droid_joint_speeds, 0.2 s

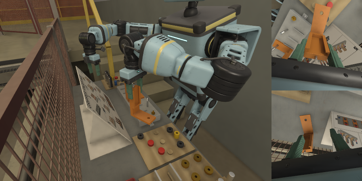R joints 114 31 -100 72 99 -87 13, 582 -220 171, -1 1 -100, -45 89 1, 66. L joints 105 40 -77 102 92 -103 -1, 470 190 215, -1 0 -100, 90 45 -1, 50. Torso joints 482. Base. Camera 660 675 546, -32 -79 -52, -92 39 -4

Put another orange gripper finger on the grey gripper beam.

[-0.02, -0.02, -0.01, -0.14, -0.01, -0.01, -0.17, 0.40, 0.26, -0.29, -0.22, 0.11, 0.19, 0.12, 2.09, 0.64, 0.001, 0.000, 0.000, 0.00]
